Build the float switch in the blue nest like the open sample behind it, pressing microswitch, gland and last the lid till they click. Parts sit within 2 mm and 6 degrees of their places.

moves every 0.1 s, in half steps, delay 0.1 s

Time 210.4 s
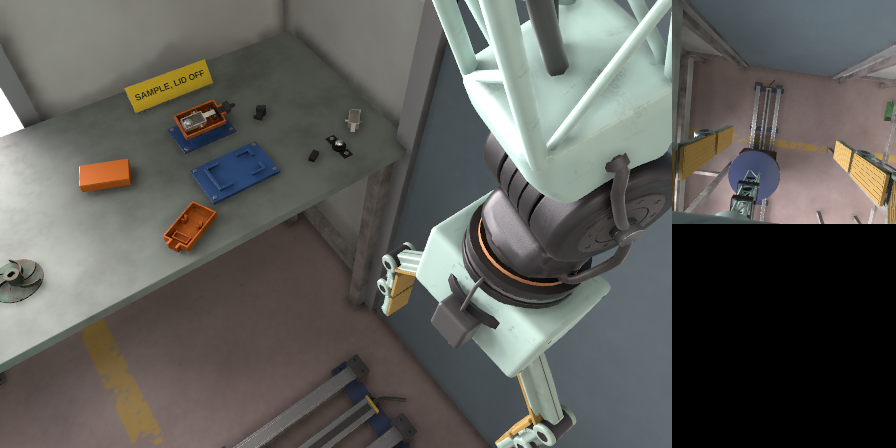C554 R540641309500600500559500419176e473462285

hold
R492502506
R483508517500498500460
R464516535500494500460
R446526553500492500460
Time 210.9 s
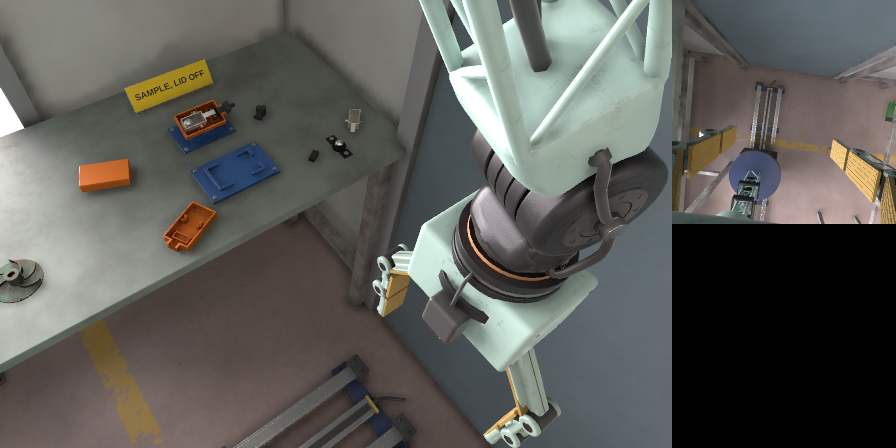C554 R537642311500600500560500420160e472462286

R426534567500490500460
R416538578500488500460
R413538580501488502460
R412540582501488502466
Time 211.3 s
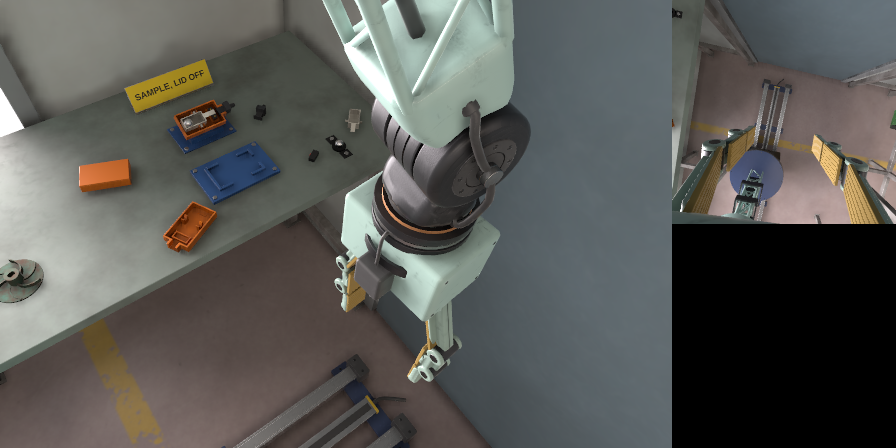C554 R522649326501600499566499425103e469462297

R412540582503488503500
R410540583503488503500
R413538580503488503500
R413540583504486502500
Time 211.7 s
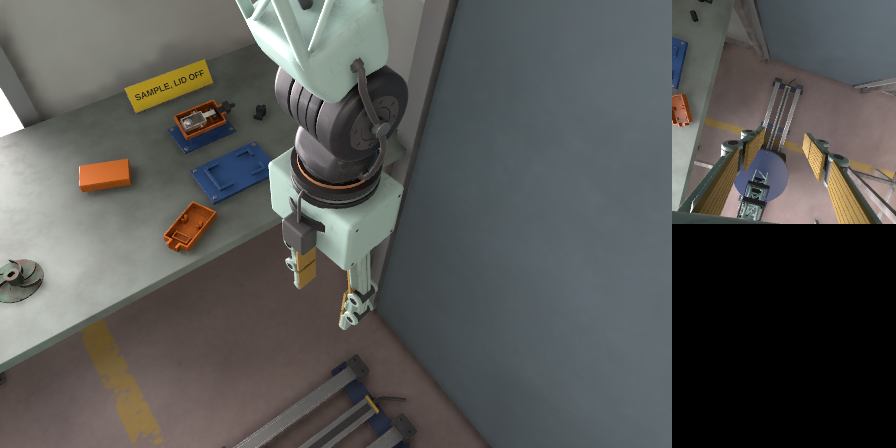C554 R503657343501600498572498431076e464465312

R413540583504486502500
R412540582503488503500
R412540582504488505500
R412542582504488505500
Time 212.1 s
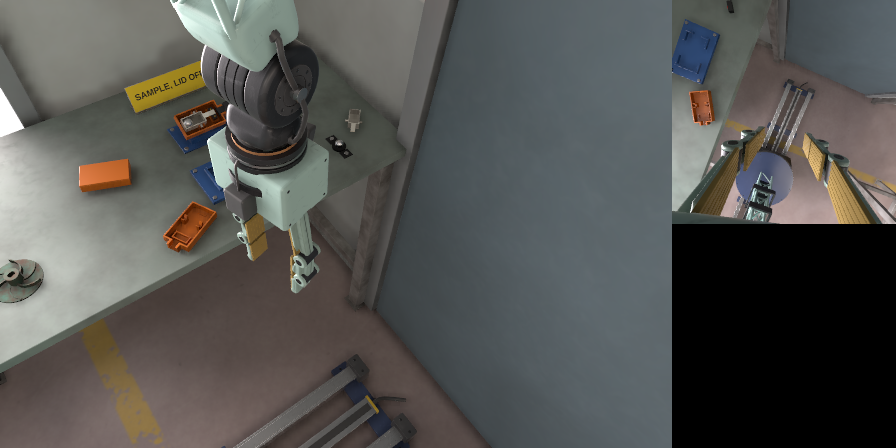C554 R485666360501600498578498438076e457470329

R415538582503488503500
R413538583503488503500
R412540584503488503500
R412542582504488505500
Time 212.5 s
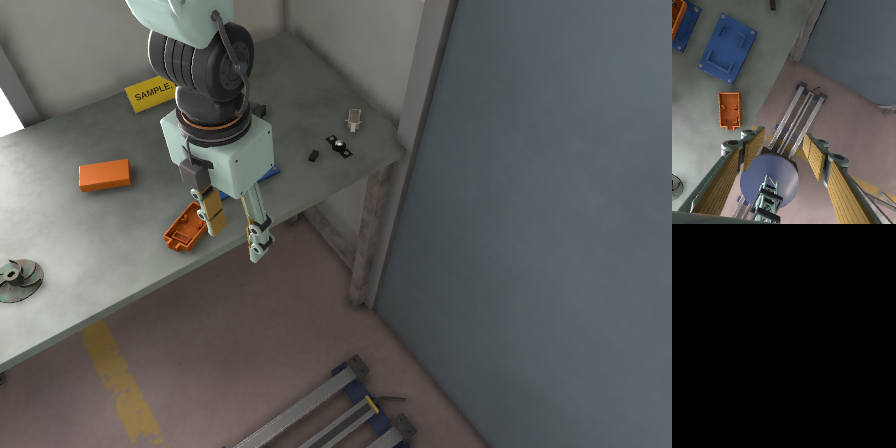C554 R467674377501600498583498445076e447476346

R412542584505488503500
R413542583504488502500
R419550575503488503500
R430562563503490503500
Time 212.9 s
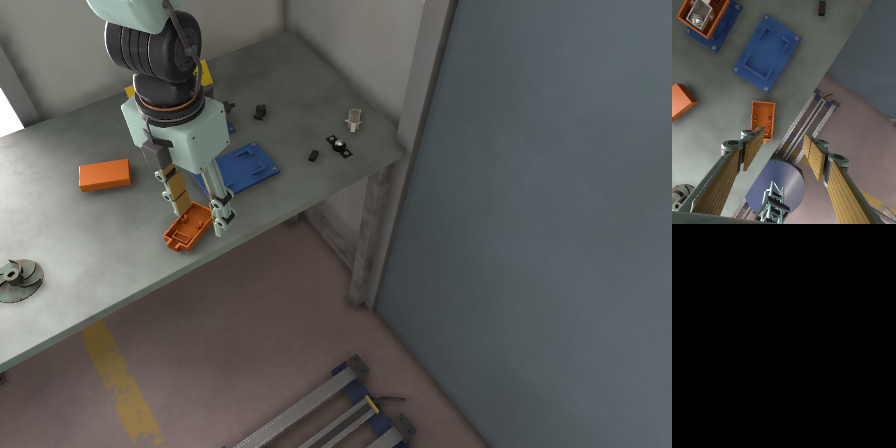C554 R449683394501600498588498452076e435484362

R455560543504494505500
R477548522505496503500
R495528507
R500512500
